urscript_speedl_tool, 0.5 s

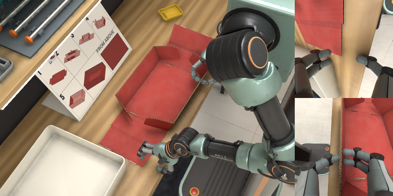R 142 1149 853, -47 73 -50, -85 -22 47, 0, tips 0 -10 129, 12 5 130, -12 5 130. L -53 1179 529, -51 85 11, 71 49 -50, 53, tips 0 35 133, 12 -35 134, -12 -34 134. Base. Camera 1202, -4 82 56, 100 5 0

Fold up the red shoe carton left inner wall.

speedl(in_tool([0.034, 0.012, -0.038, 0.00, 0.02, 0.01]), a=5) # right
rq_move(255) # right
set_thumb([0.000, 0.000, 0.000]) # right
set_index([0.000, 0.000, 0.000]) # right
set_middle([0.000, 0.000, 0.000]) # right
speedl(in_tool([0.002, -0.018, 0.011, 0.01, 0.02, 0.03]), a=5) # left
rq_move(148) # left
set_thumb([0.000, 0.000, 0.000]) # left
set_index([0.000, 0.000, 0.000]) # left
set_middle([0.000, 0.000, 0.000]) # left
set_base([0.000, 0.000, 0.000])
